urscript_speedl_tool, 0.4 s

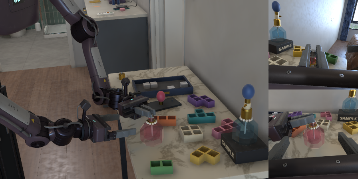R -64 551 1003, 86 17 47, 48 -1 -88, 110. L 26 543 1061, 59 -10 -80, -81 0 -59, 11. Base. Camera 657, -2 39 92, 100 5 0

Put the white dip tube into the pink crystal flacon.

speedl(in_tool([0.000, 0.000, 0.000, 0.00, 0.00, 0.00]), a=5) # right
rq_move(0) # right
speedl(in_tool([0.000, -0.001, 0.000, 0.00, 0.00, 0.00]), a=5) # left
rq_move(189) # left
set_base([0.000, 0.000, 0.000])
